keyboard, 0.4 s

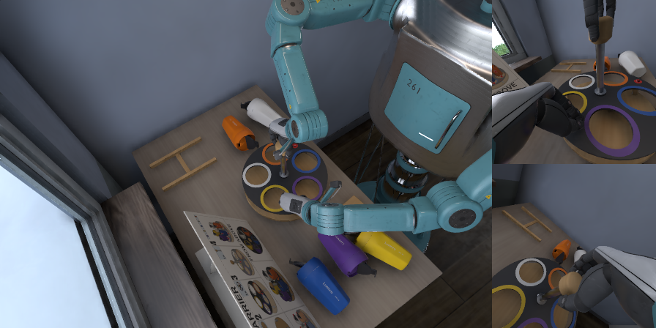R 12 797 569, 0 100 0, -46 1 89, 47, tips 15 15 124, 22 77 125, 4 77 125. L 44 934 466, 13 87 48, 96 1 -27, 0, tips 14 -38 124, 21 -48 125, 5 -47 123. Base. Camera 1015, -10 83 54, 99 12 0

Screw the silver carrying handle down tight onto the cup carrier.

R> q9 z5 thumb 0 3 1 middle 0 -1 0
